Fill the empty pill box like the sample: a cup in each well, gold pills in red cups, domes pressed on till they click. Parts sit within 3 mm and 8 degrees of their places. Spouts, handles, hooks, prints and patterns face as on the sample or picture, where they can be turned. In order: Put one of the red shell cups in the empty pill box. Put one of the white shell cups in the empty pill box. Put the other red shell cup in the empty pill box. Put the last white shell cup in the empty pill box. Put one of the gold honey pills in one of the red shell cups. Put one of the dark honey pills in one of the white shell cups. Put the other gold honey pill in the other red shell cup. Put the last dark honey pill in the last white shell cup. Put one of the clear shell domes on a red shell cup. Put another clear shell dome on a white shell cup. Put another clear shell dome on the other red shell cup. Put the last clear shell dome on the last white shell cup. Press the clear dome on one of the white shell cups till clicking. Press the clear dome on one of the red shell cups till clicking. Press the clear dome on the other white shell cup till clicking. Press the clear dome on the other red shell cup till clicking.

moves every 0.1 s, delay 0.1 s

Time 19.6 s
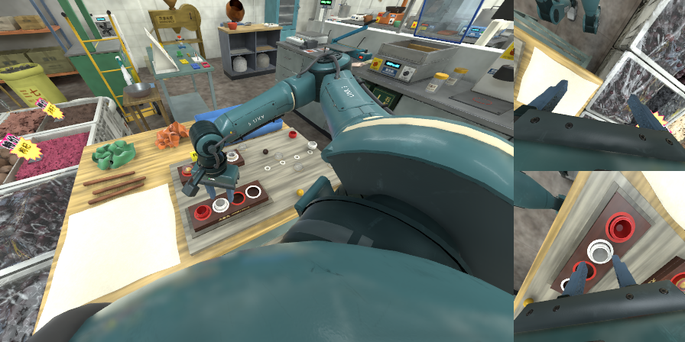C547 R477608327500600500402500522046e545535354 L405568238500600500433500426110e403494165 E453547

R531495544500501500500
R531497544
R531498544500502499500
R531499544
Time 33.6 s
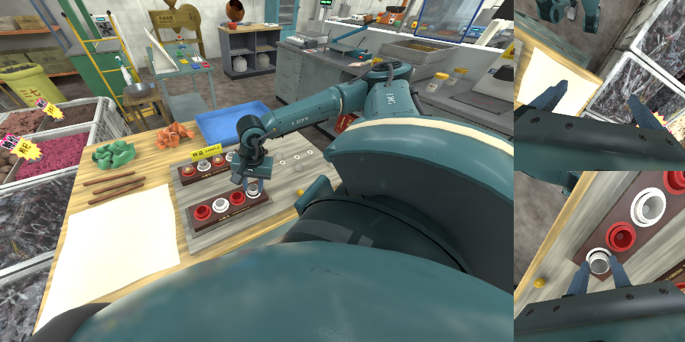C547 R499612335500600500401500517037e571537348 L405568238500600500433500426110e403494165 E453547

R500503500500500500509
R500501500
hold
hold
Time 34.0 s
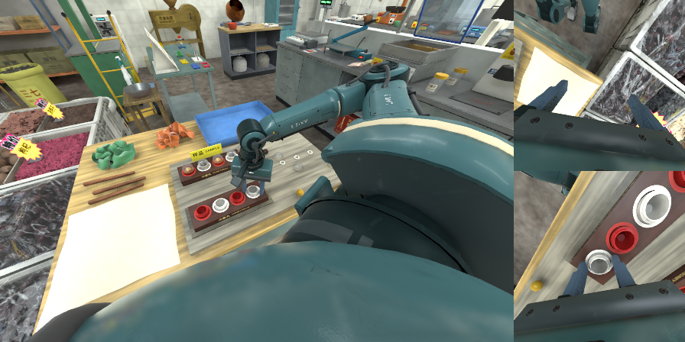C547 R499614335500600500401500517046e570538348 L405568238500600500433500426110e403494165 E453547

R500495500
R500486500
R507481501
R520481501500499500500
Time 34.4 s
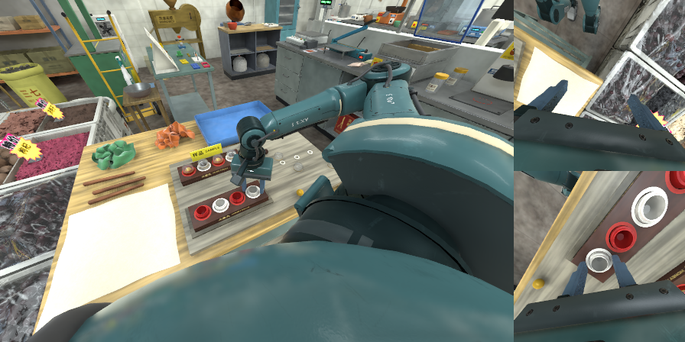C547 R499611335500600500401500517046e571537347 L405568238500600500433500426110e403494165 E453547

R534487501500498500488
R543494502
R547501503500499500500
R547505502499498499500
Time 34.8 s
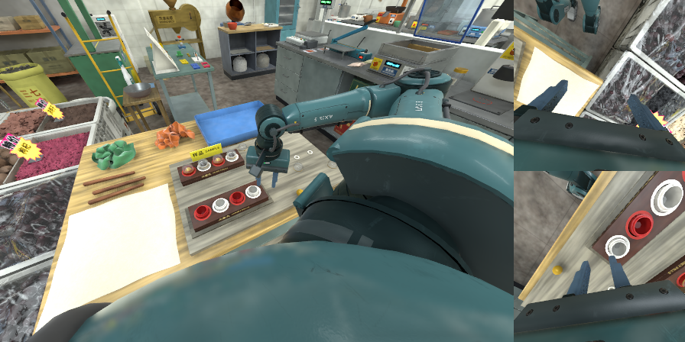C547 R512605336499600500401499515034e587539338 L405568238500600500433500426110e403494165 E453547

R545507502500498499500e538512454
R542510502500498500500e531512454
R533512502
R522511501500499499500
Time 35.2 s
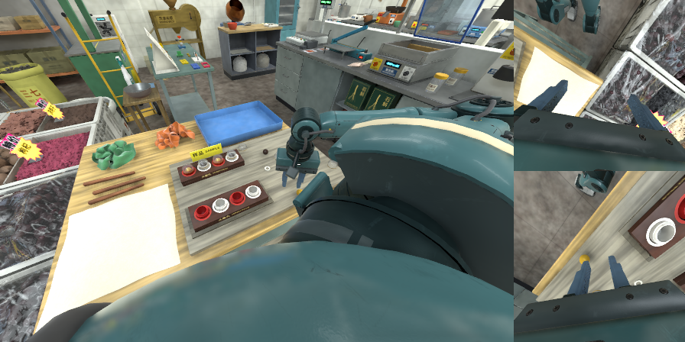C547 R532608337499600500401499512034e604544318 L405568238500600500433500426110e403494165 E453547

R512508501
hold
hold
hold
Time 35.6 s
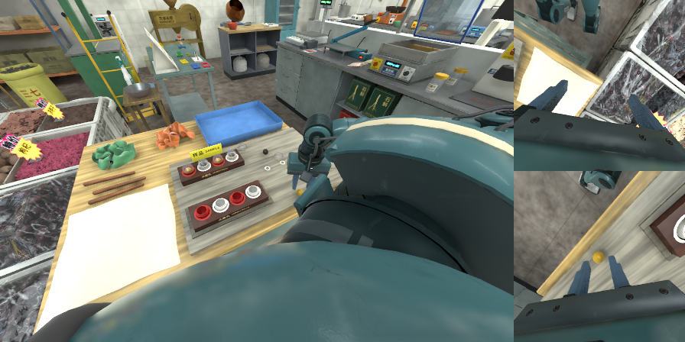C547 R538612338500600500401500512034e608544311 L405568238500600500433500426110e403494165 E453547

R501507500
R501514499
R501516499
R501513500
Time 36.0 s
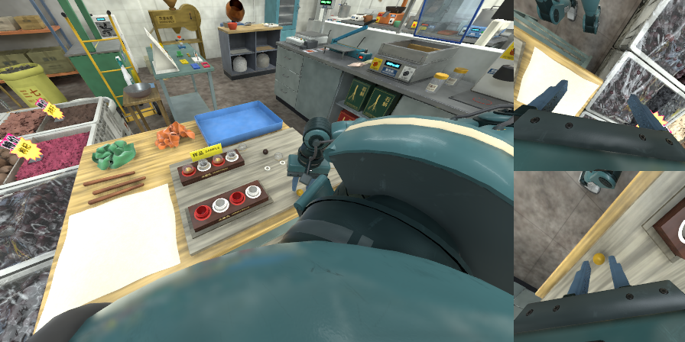C547 R538615338500600500401500512034e607544312 L405568238500600500433500426110e403494165 E453547

R500507500
hold
R500500500
R500500500500500500488
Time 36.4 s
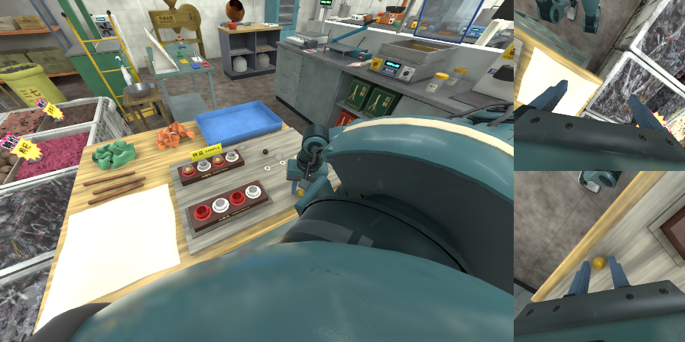C547 R539619338500600500401500512034e607543313 L405568238500600500433500426110e403494165 E453547

hold
hold
hold
R500498500
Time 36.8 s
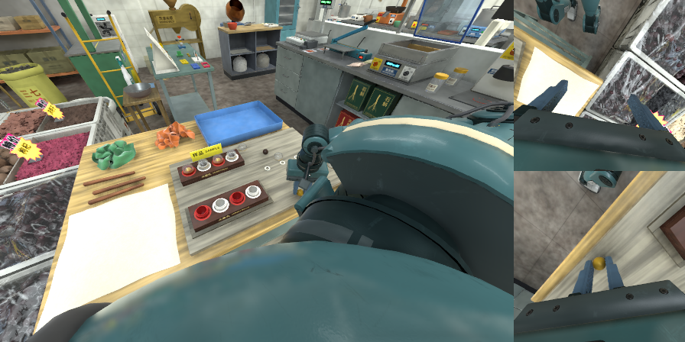C547 R539619338500600500401500512023e607543313 L405568238500600500433500426110e403494165 E453547

R499490500
R495481499e502505497
R481476495
R467476491
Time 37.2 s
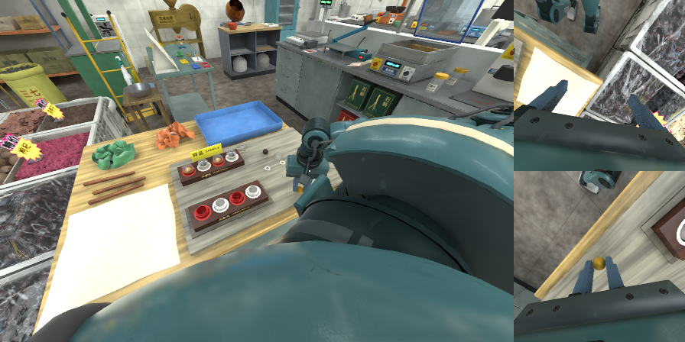C547 R537613337500600500401500512023e607544313 L405568238500600500433500426110e403494165 E453547

R457482489
R453488488
R451491487
R451493486
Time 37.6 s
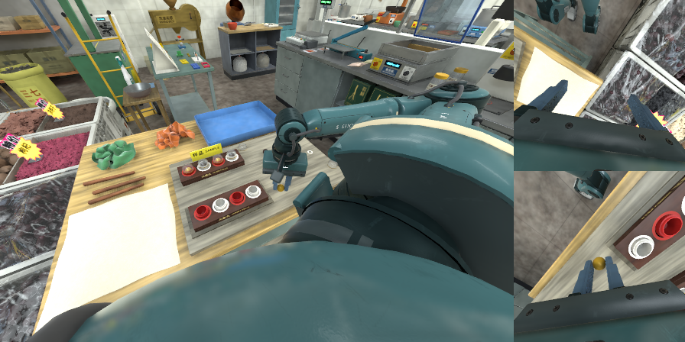C547 R518605332501600500401500511023e595541330 L405568238500600500433500426110e403494165 E453547

R451496486
R451497487e440483534
R450498487
R450499487
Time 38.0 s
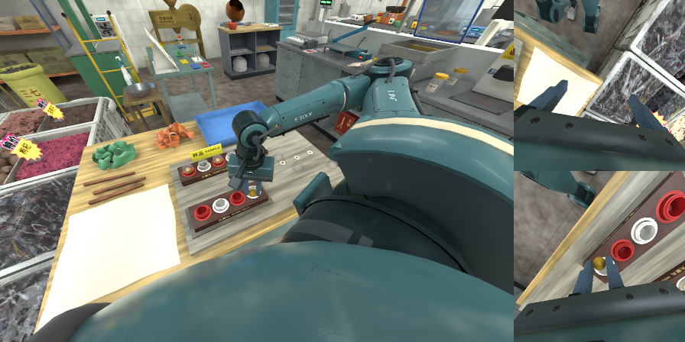C547 R496604326501600500401501512023e569536348 L405568238500600500433500426110e403495165 E453547

R450501486
R451502486
R453503487e444496502
R457504489
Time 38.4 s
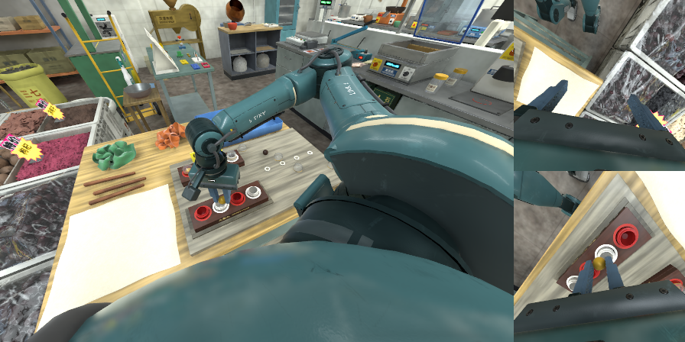C547 R475605320501600500401501512023e542533354 L405569238500600500433499426110e403494166 E453547

R466504492
R478503494
R490502497
R497501499
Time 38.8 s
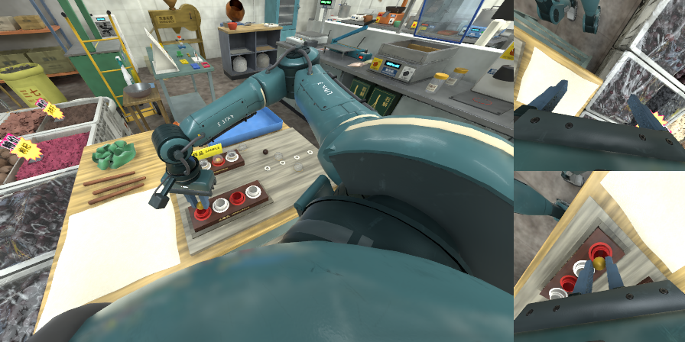C547 R462605316500600500401500512023e525532353 L405568238500600500433500426110e403494165 E453547

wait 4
R501500500
hold
hold
hold
R500505501
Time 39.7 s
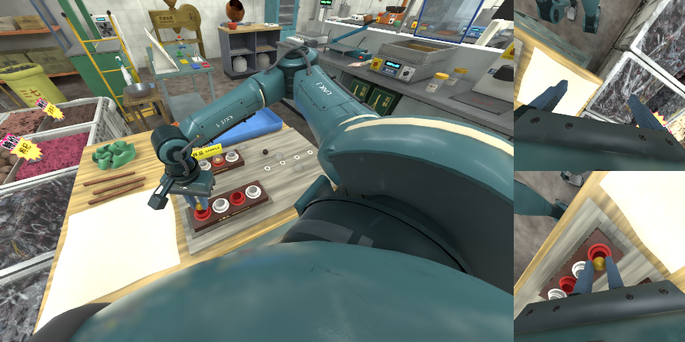C547 R462606316500600500401500512023e524532353 L405568238500600500433500426110e403494165 E453547

R500510501
R500511500
R500509500
R500507500
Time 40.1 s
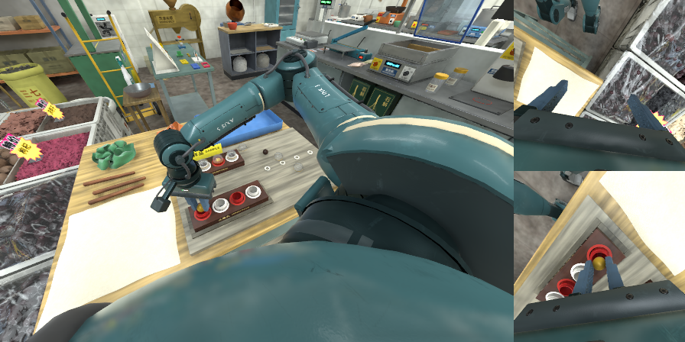C547 R462609316500600500401500512023e524534353 L405568238500600500433500426110e403494165 E453547

R500504500500500500508
hold
hold
hold
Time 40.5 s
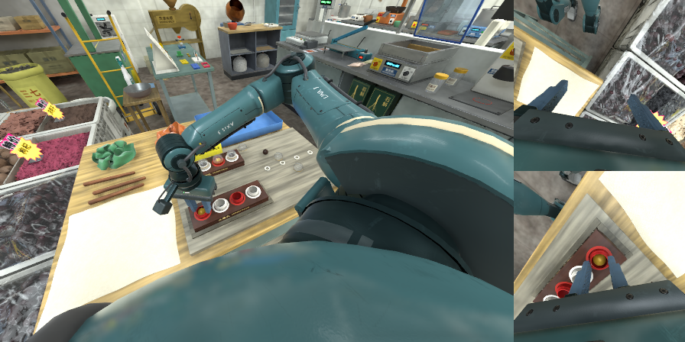C547 R462611317500600500401500512031e524535353 L405568238500600500433500426110e403494165 E453547

R500499501
R500491506
R499483514
R498482529500498500500
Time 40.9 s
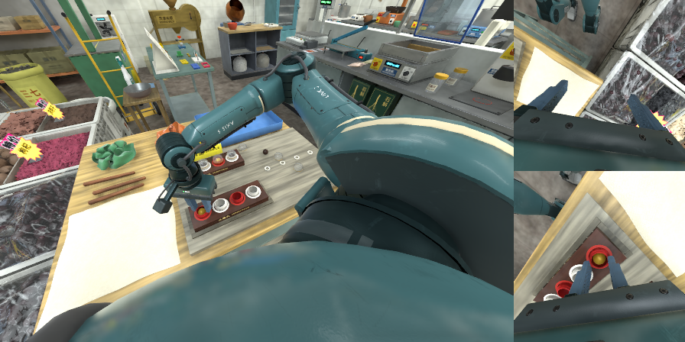C547 R462609318500600500401500512031e525534353 L405568238500600500433500426110e403494165 E453547

R497485543500497500503
R497488551500495500500
R497491553500494500500e513497501
R497494553500493500500e507496500
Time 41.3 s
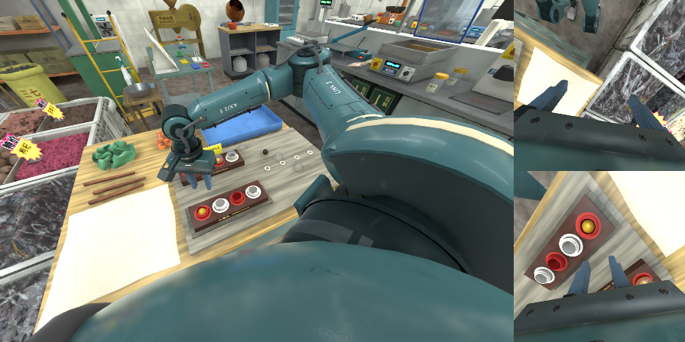C547 R461602334500600500400500507034e531532354 L405568238500600500433500426110e403494165 E453547

R497496554501493500500
R496497554501493500500
R497498554500493500500
R497500554500493500500
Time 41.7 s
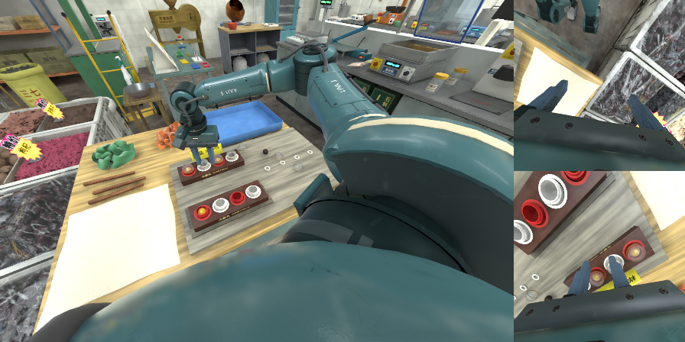C547 R459600358500600500400500497034e533531354 L405568238500600500433500426110e403494165 E453547

R496501554501493500500
R496502554501493500500
R497505551501493500500
R498516541501492500500
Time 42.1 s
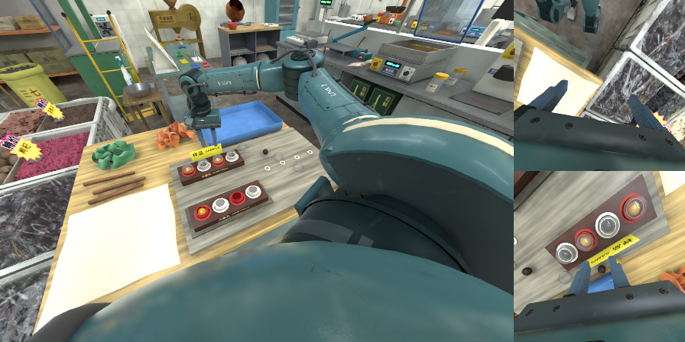C547 R458600381500600500401500487034e526534354 L405568238500600500433500426110e403494165 E453547

R498525528501493500500
R498527514500494500500
R499523504500496500500
R499513500501498500500
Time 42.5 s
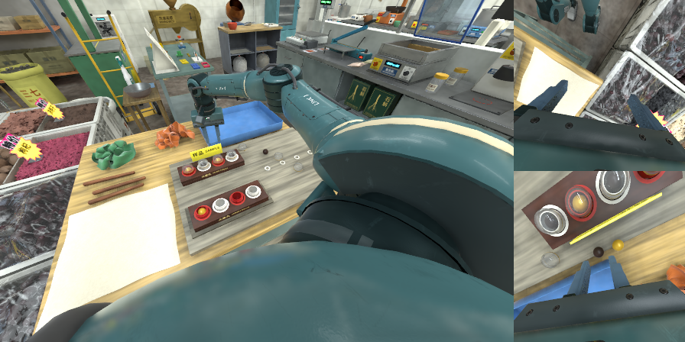C547 R457609394500600499403500477034e517541352 L405568238500600500433500426110e403494165 E453547

R500504500
hold
R500500500
R500501500
R502507498
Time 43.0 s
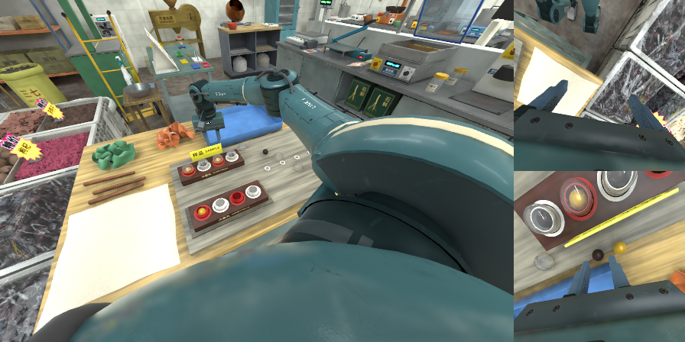C547 R457612395500600500403500475034e517542352 L405568238500600500433500426110e403494165 E453547

R503514496
R502516496
R501513498
R500507500
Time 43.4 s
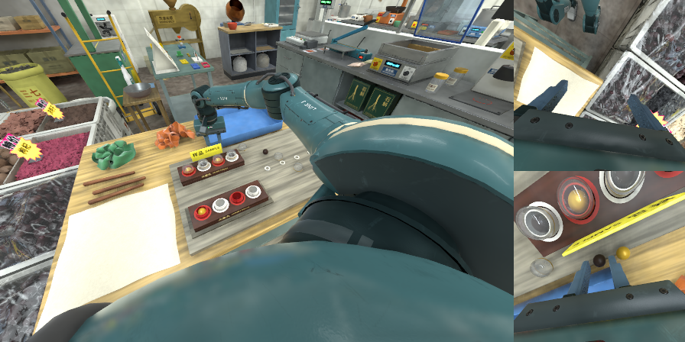C547 R458617393500600500403500475034e518544352 L405568238500600500433500426110e403494165 E453547

hold
hold
R500500500500500501487
hold
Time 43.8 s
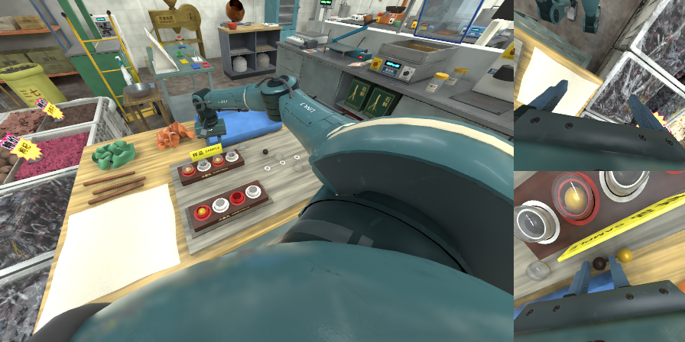C547 R458618393500600500403500475034e517545352 L405568238500600500433500426110e403494165 E453547

R500500500500500500500
hold
R500498500
R500488500
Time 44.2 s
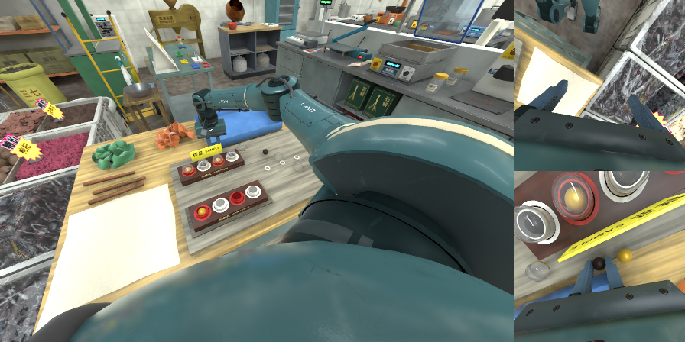C547 R458618393500600500403500475023e518545352 L405568238500600500433500426110e403494165 E453547

R500476500
R500461500
R500453497
R504461482500501500500e519476504
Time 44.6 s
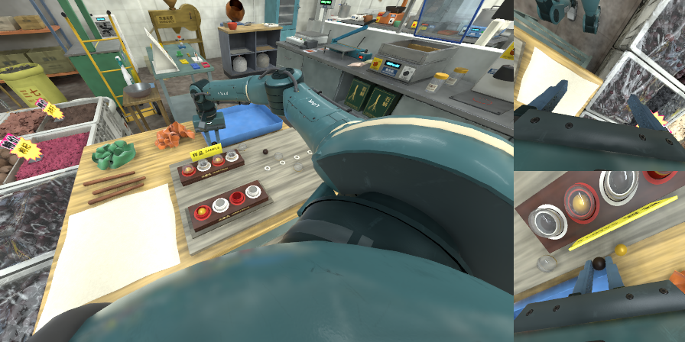C547 R458609393500600500403500475023e520540352 L405568238500600500433500426110e403494165 E453547

R508475464e530478504
R512488452499502500500e533487504
R512495447499504500500
R512499445500504500500
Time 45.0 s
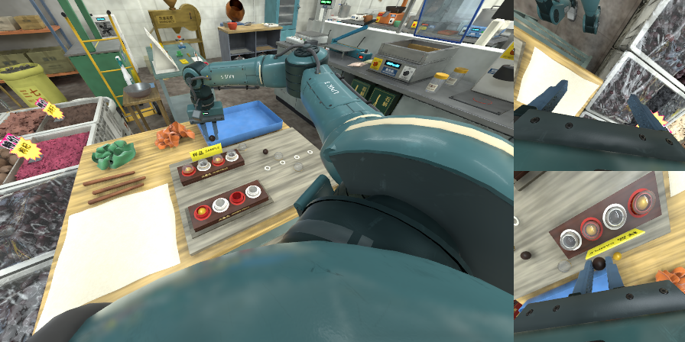C547 R461596380500600500403500477023e531532354 L405568238500600500433500426110e403494165 E453547

R512501445500504500500
R513503445499504500500
R513505445499504499500
R512507446499503499500e506497499
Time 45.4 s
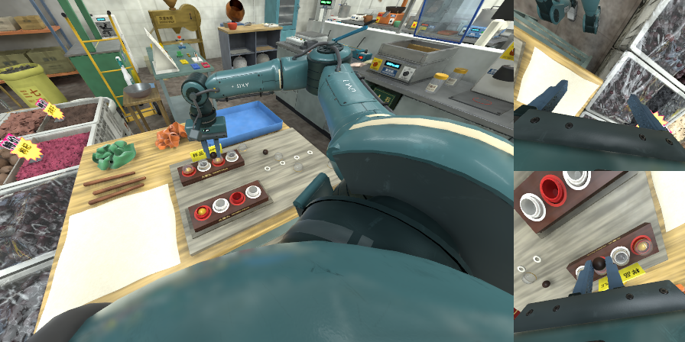C547 R466597357499600501402500483023e541531354 L405568238500600500433500426110e403494165 E453547

R512509446499503500500
R512512448499504500500
R511514453499504500500
R508515465499503500500
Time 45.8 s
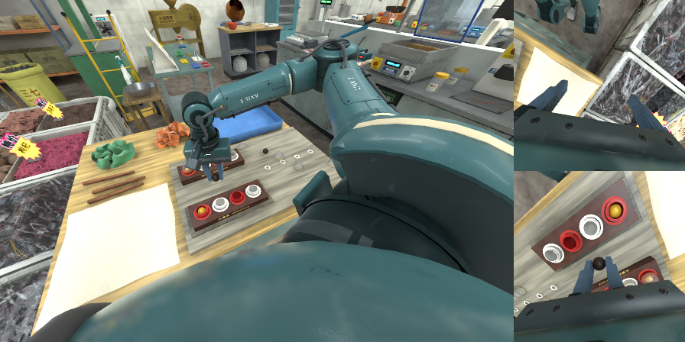C547 R472599334500600501401500488023e543530354 L405567238500600500433500426110e403494165 E453547

R505513478499502500500
R502508490
hold
hold
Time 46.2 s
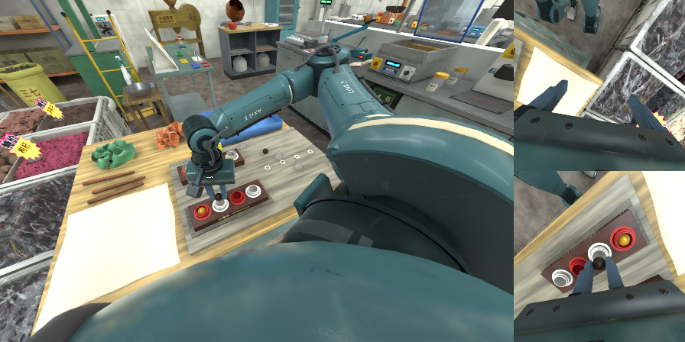C547 R474605323500600500400500491023e540532354 L405567238500600500433500426110e403494165 E453547

R500500500
R500501500e498496500 Le498494502
R500505500
R500510500
